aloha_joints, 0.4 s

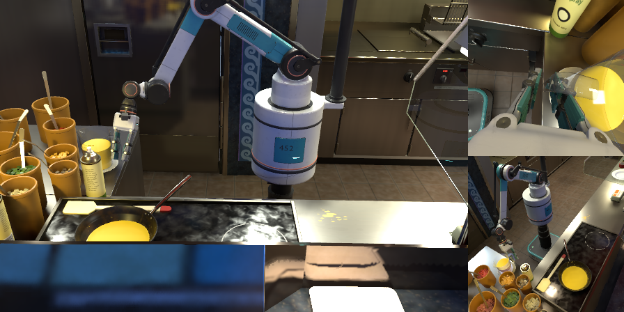R joints 83 57 151 32 78 -78, 247 -672 5, 54 -15 -83, -17 -98 6, 27. Torso joints 243. Camera 1717 -261 862, -87 2 -50, 0 100 3
[1.445, 0.997, 2.633, 0.558, 1.354, -1.359, 0.22, 0.243]

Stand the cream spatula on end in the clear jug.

[1.489, 0.893, 2.589, 0.566, 1.377, -1.397, 0.22, 0.243]
